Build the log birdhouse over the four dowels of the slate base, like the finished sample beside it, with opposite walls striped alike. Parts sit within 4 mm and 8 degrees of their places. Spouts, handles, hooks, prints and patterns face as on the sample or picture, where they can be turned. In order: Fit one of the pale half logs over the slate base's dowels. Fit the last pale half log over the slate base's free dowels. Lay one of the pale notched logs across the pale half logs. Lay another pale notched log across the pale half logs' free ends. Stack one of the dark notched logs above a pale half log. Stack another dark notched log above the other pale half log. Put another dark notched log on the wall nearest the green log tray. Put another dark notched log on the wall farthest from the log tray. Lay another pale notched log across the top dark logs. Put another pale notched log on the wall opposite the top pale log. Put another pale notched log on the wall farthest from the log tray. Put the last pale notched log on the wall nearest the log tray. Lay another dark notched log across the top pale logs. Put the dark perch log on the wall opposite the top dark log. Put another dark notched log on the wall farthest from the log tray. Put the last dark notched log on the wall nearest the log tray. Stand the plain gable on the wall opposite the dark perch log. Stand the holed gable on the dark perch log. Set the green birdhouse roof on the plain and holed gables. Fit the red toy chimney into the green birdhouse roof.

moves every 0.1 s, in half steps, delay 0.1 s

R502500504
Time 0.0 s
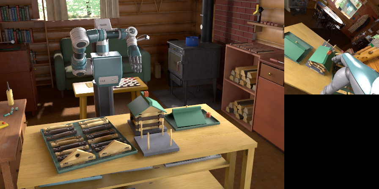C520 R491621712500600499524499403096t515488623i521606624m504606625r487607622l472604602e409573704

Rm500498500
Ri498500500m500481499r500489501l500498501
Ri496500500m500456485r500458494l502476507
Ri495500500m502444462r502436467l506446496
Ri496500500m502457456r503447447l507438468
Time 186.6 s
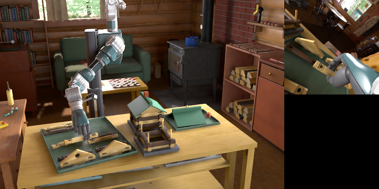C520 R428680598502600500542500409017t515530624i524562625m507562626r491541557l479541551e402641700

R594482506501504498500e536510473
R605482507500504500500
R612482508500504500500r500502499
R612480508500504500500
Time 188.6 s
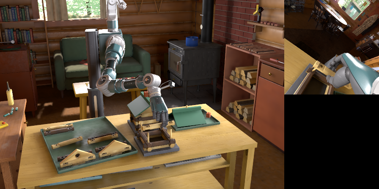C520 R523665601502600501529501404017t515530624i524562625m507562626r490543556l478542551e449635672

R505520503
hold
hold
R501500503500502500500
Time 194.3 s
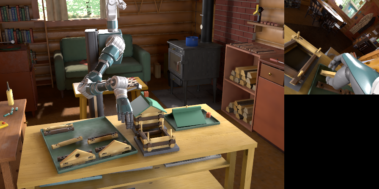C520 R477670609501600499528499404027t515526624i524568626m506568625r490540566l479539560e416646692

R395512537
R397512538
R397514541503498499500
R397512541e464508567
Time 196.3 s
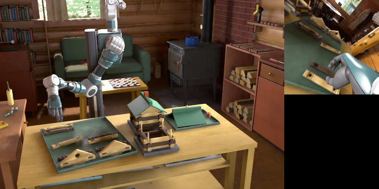C520 R377683660503600500532499405027t515526624i524568626m506568625r490540566l479539560e409665744

R485526512e520510473
R493526507e521510471
R499518504e512506477
R501508503
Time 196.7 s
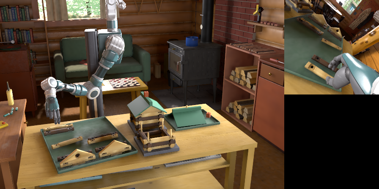C520 R374688662503600501533500405027t515526624i524568626m506568625r490540566l479539560e413667741

hold
hold
hold
hold
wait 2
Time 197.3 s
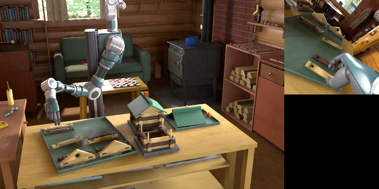C520 R374689663502600501533500405027t515526624i524568626m506568625r490540566l479539560e414667740

R503500502
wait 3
R505508503
R508518505
R508524505
R505524503
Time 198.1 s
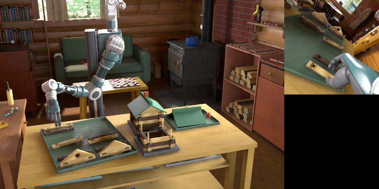C520 R374691663502600501533500405027t515526624i524568626m506568625r490540566l479539560e415668741

R502520501
R501516498
R503508495
R507502490
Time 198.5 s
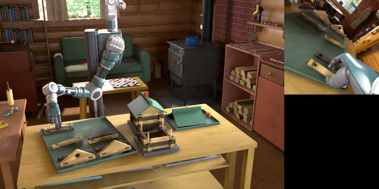C520 R375695662502600501533500405027t515526624i524568626m506568625r490540566l479539560e416669742

R509498487
R510498485
R507500490
hold
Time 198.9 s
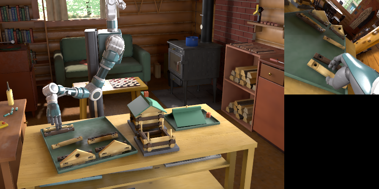C520 R376695659502600501533500405027t515526624i524568626m506568625r490540566l479539560e416668740

R502500501
Rm500500501
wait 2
R500496507
R500492512502502501500
R500498512
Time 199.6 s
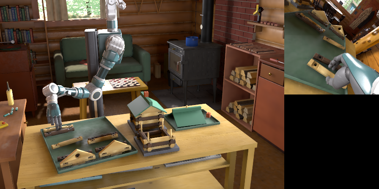C520 R376695659502600501533500405027t515526624i524568626m506568626r490540566l479539560e416668740

R500508507
R502510504
R503506499e501500484
R504502493
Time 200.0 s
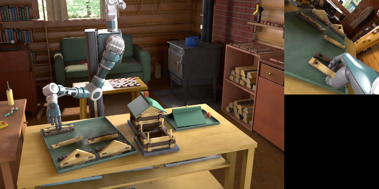C520 R375696660502600501532501405027t515526624i524568626m506568626r490540566l479539560e416669741

R508500488
R507498490m500500499
hold
hold
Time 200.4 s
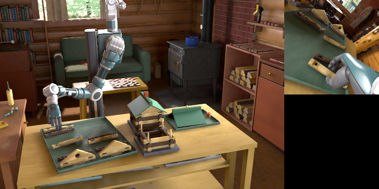C520 R376696658502600502532501405027t515526624i524568626m506568626r490540566l479539560e417669739

hold
hold
R500500507498502499500
R500498512
R500502512500502500500
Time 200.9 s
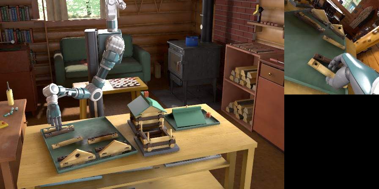C520 R376696658502600501531500405027t515526624i524568626m506568625r490540566l479539560e417669739

R499506509
R500506512
R499502516
R497498515
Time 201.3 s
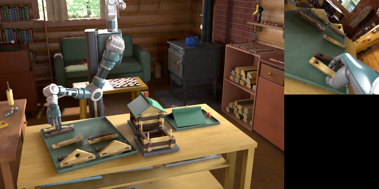C520 R376697660502600501531501405027t515526624i524568626m506568625r490540566l479539560e417669740

hold
hold
hold
hold
R507500500500502500500
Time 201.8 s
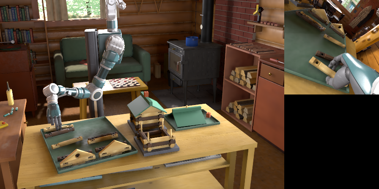C520 R375697662502600501531501405027t515526624i524568626m506568625r490540566l479539560e417669741

R512500500
R512500500499502502500
hold
hold
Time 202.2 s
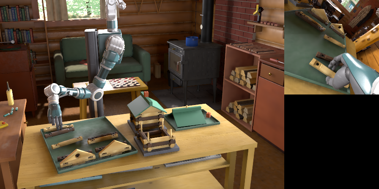C520 R377697661502600501529501404027t515526624i524568626m506568625r490540566l479539560e418670742

hold
Rt500504500i500494499m500496500
R501502503i500494499
Rt500504500i500495500
Rt500501500i500499500m500496500
